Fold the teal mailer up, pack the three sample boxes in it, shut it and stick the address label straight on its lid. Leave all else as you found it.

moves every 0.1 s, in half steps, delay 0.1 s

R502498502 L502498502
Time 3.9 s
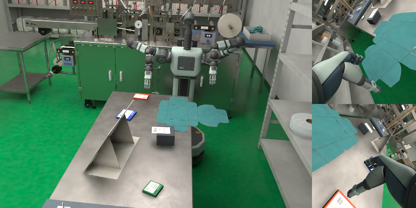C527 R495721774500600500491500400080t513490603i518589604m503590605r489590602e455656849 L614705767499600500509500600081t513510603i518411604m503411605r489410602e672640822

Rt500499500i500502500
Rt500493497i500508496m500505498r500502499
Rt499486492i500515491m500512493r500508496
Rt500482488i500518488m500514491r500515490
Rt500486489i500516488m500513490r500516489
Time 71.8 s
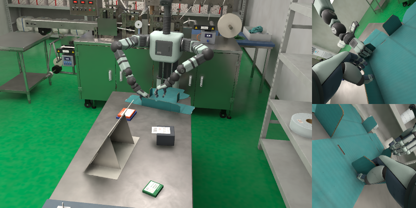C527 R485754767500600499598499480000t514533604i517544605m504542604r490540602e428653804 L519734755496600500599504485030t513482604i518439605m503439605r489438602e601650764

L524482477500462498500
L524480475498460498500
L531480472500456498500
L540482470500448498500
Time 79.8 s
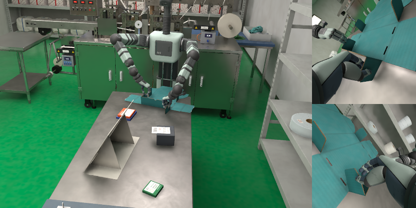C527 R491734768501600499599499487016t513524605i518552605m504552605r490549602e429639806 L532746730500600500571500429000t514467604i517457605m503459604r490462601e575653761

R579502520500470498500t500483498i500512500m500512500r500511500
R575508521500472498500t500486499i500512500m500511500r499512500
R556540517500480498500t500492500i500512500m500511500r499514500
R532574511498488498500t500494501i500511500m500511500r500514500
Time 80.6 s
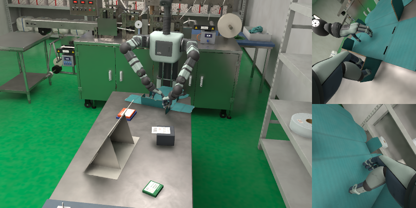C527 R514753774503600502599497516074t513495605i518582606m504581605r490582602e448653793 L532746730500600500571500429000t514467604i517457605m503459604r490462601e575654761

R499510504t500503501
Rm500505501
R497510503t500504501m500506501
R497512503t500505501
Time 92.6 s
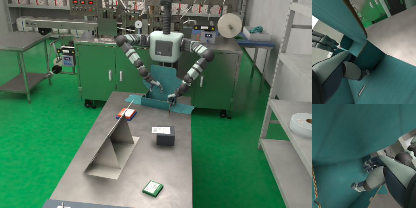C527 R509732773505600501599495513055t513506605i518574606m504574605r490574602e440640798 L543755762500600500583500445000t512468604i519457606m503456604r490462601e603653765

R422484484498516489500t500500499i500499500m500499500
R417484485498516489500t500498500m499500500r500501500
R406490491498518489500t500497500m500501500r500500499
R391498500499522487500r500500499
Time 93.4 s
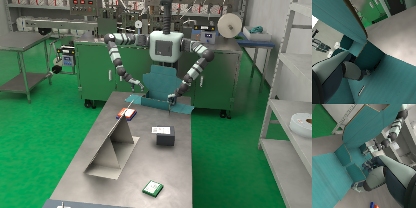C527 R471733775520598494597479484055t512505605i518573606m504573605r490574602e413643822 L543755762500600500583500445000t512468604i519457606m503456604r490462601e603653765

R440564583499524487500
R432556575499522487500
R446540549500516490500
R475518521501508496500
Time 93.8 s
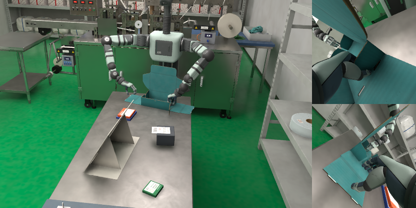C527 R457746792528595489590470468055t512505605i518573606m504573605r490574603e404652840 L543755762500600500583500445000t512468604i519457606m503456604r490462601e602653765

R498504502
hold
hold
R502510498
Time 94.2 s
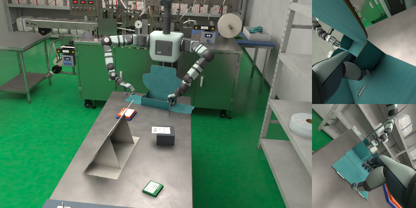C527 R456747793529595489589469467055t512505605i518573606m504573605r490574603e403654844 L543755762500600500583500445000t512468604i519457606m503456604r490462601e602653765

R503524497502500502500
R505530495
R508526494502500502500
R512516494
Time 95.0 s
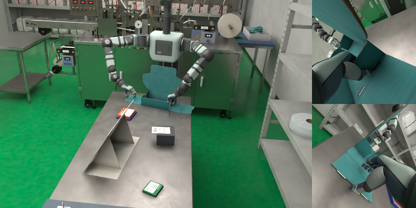C527 R459752791526596490590472466060t513500604i518573606m504573605r490574603e404656838 L543755762500600499583500445000t512468604i519458606m503456604r490462601e602653765

R520512494t499508501
R517506496500500498500t499510501
R515496497502500502500t499513501
R520482494504500509500t500515500e501486496
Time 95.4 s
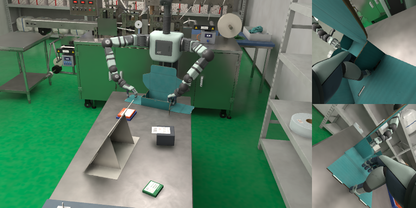C527 R461752790524597491590474466062t512498604i518573606m504573605r490574603e405656836 L543755762500600499583499445000t512468604i519458606m503456604r490462601e602653765

R527466492508498520500t501516500e505464489
R538452486510498529500t501518500
R551448483511498531500t501520500 L507522504
R527446492502498509500t501522500
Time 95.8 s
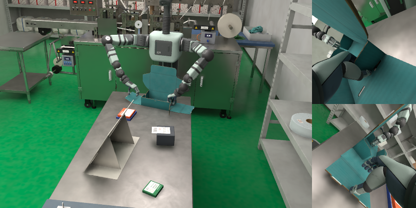C527 R465745789507600498593493464064t512497604i518573606m504573605r490574603e406649833 L542755762501600499583499445000t512468605i519458605m503456604r490462601e603653765

R486444507491498475500t502524499
R450470519483500451500t502520498
R433506526478500442500t500496500
R444536522480500446500t499488501
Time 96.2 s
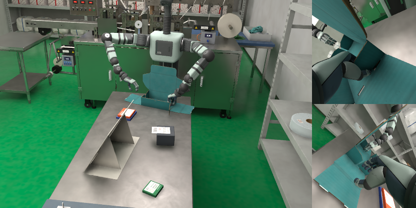C527 R461737790525596491590473466041t514519603i518573606m504574605r490574603e403646842 L543755762500600500583500445000t512467604i519457606m503456604r490462601e603653765

R464548512482502455500t499488501
R487554505488500471500 L508524502
R500556502t500497500
R515542497
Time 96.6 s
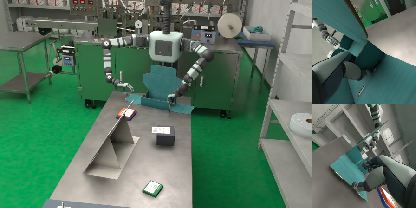C527 R455747792551584481579446471054t512507604i518573606m504574605r490574603e403661846 L543755762500600500583500445000t512468604i519457606m503456604r490462601e603653765

R527520492
R532506487
R538506486
R527506490t500498501
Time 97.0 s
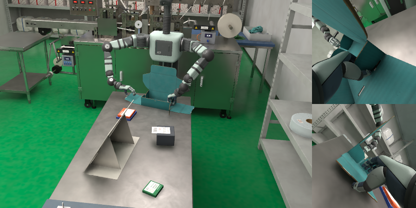C527 R459750791551584481579446471053t513507604i518573606m504574605r490574603e404665842 L543755762500600499583499445000t512468604i519457606m503456604r490462601e602653765

Rt500497501 L505524503
R508504500
Rt500496500
Rt500496500
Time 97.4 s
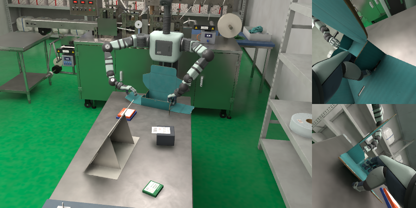C527 R462750790550584481579446471053t513507605i518573606m504574605r490574603e405665840 L543755762500600499583499445000t512468604i519457606m503456604r490462601e602653765

hold
R508494500500500498500t500496500
R513474499501500496500
R518452494499500494500e492482519
R520442492497500493500
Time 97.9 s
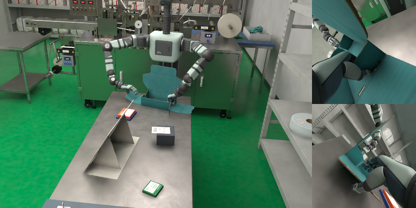C527 R463746789552583481578445471058t512502605i518573606m504574605r490574603e404664841 L543755762500600500583500445000t513468604i519457606m503456604r490462601e602653765

R525436491497500495500t501502500 L507522504
R531434489497500495500
R542432485497500493500t500503500
R552434481497500493500t500503500
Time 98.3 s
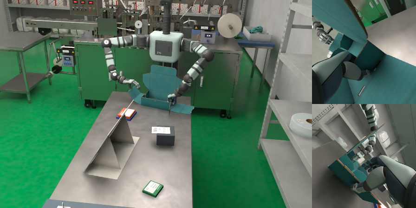C527 R469733787555581479576441472058t513502604i518573606m504574605r490574603e403659845 L543755762500600500583500445000t512468604i519457606m503456604r490462601e603653765

R561440477499500496500t500504500
R567452474
R570466473t500504500
R563478475
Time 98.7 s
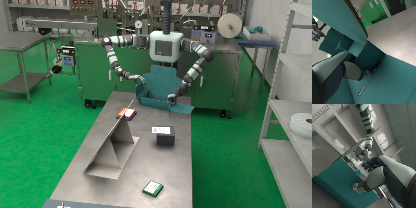C527 R481722783557579479574439472059t512501604i518573606m504574605r490574603e403655842 L543755762500600500583500445000t512468604i519457606m503456604r490462601e603653765

R524500493t501510500
R470528514t503515501e495518521 Lt501482494i499507497m500502500
R428542529t504516500e486522552 Lt501480494
R403540539t503512500 L503522505
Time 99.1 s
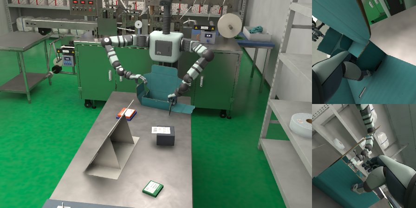C527 R480723783557580479575440472056t512505604i518573606m504574605r490574603e403654841 L543755762501600499584499445000t513470605i519460605m503458604r490462601e603653765

R389530544500500500500
R387524544502500502500t501503500
R403532537501500504500t500497500
R424548528t499494501
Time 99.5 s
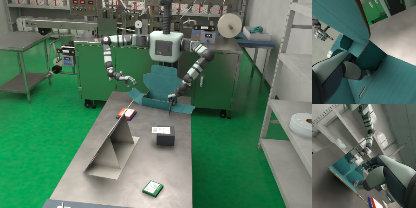C527 R457729792556580479575440472048t514513604i518573606m504574605r490574603e401655853 L543755762501600499584499445000t513471606i519460605m503458604r490462601e603653765

R453568516502500502500t499493501
R473586508t499496500
R491566504
R500530502
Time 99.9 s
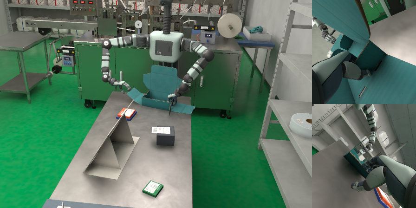C527 R448744795555581480576441472054t513506605i518573606m504574605r490574603e402661851 L543755762501600499584499445000t514470606i519460605m503458604r490462601e602653765

hold
hold
hold
hold
hold
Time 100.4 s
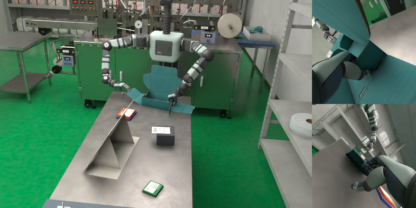C527 R448746795555581479576441472054t513506604i518573606m504574605r490574603e402664849 L543755762501600499584499445000t514470606i519460605m503458604r490462601e602653765

R498500500
hold
hold
hold
R530498484
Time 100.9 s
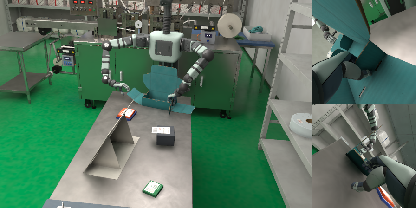C527 R447746795555581479576441472054t513506604i518573606m504574605r490574603e402664849 L543755762501600499584499445000t514470606i519460605m503458604r490462601e602653765

R558494472500498500500
R571482469
R568470472e501488488
R563458475m499501500e499482494
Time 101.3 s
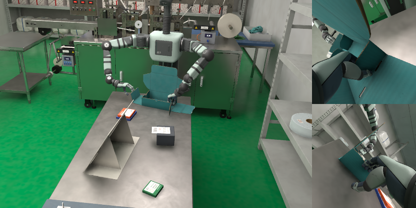C527 R458743791556581480576441473054t513506604i518573606m504573605r490574603e403664846 L543755762501600499584499445000t514471606i519460605m503458604r490462601e602653765

R559452476
R563460477
R567472476m499500500
R572482473
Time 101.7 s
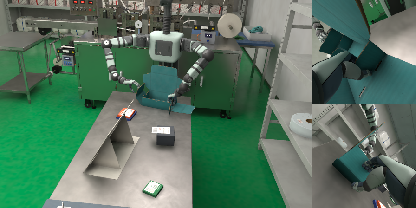C527 R471734786555581480576441472054t513506604i517572606m503573605r490574603e403660844 L543755762501600499584499445000t514470606i519460605m503458604r490462601e602653765

R572490471m500499500
R567502474i500501500m501500500
R563512477
R553524481501500504500i500502499
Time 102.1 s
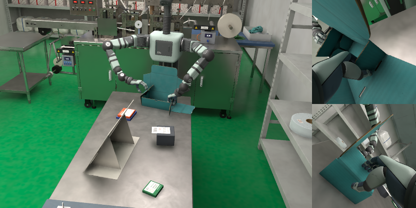C527 R485733780555581480576441472054t513506604i518572606m503573605r490574603e406661834 L543755762501600499584499445000t514470606i519460605m503458604r490462601e602653765

R540530487502500509500
R523522491i500501500
R509510496502500502500i500500501
hold
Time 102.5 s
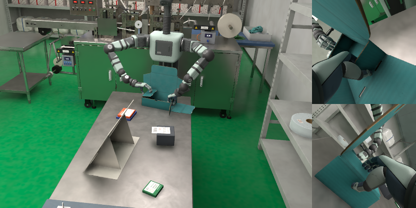C527 R492738778553583481578444472055t513506604i518574605m504573605r490574603e410664827 L543755762501600499584499445000t514470606i519460605m503458604r490462601e602653765

Ri500499500m499500501
R502502500502500502500t500502500m500499501r500499500
R505504497507500516500t500505500i500496499m500495500r500496500e502486492
R509508496512500529500t500505500i500496500m500495500
R509512496512500536500t499500500i500495500m500501500r500496500
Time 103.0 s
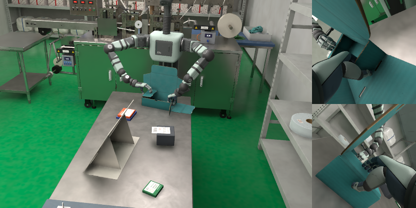C527 R493738778549585482580448471052t513508604i518572605m503573605r490572603e411663826 L543755762501600499584499445000t514470606i519460605m503458604r490462601e602653765

R507516497512500536500i500494500m500502500r500495500
R504520499514500536500t500501500i500500501m500499500r500495500
R502522498514500536500t500508500i500497500m500496500
R500522500512500536500
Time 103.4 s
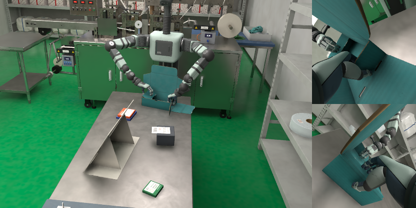C527 R493741778526596491590473467049t512508604i518567605m503572605r490566603e415655818 L543755762501600499584499445000t514470606i519460605m503458604r490462601e602653765

R498518500511500531500t500507500i500496500m500497500r500498499
R496516499509500525500t501506500i500496500m500496500
R496514501506500518500i500495500m500496500
R495510503504500509500t500505499i500495499m500496499
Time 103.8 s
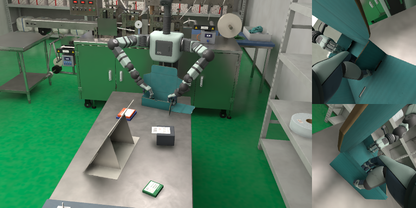C527 R492745778504600499594496466038t513515605i518565605m504567605r490564602e422650810 L543755762501600499584499445000t514470606i519460605m503458604r490462601e602653765

R493508503t500505499i500494499m500496499
R493506503t500505499i500496500m500497500
R493504503t500504499i500496500m500498500
R493502503m500498500
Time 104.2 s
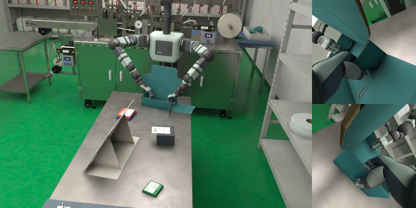C527 R491747778500600500594500466029t513520604i518561605m504562604r490563602e423649809 L543755762501600499584499445000t514470606i519460605m503458604r490462601e602653765

R493502503t500503500i500495499m500498500
R493502503m500498500
R493500503t500502500m500497500
R493500503499500496500t500502500
